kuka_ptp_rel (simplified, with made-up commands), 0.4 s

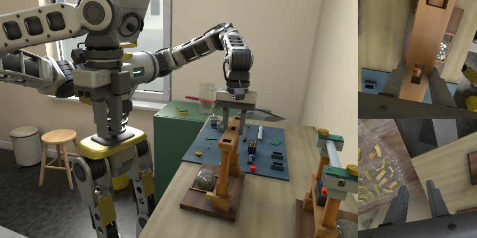R joints 137 62 -117 100 -67 102 -156, 403 -330 341, 0 0 -100, -20 98 0, 29. L joints 117 15 -117 81 -61 77 -18, 488 58 238, 1 -1 -100, -96 -28 0, 37. Torso joints 481. Base. Camera 790 -615 532, -57 75 -34, 79 61 2

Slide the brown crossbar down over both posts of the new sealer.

R: PTP_REL {A1 -0.17, A2 -0.19, A3 -0.03, A4 -0.29, A5 0.00, A6 -0.08, A7 -0.14}
L: PTP_REL {A1 -0.94, A2 -0.14, A3 -0.41, A4 -0.06, A5 -0.61, A6 -0.65, A7 0.00}
L: GRIP(0.0)
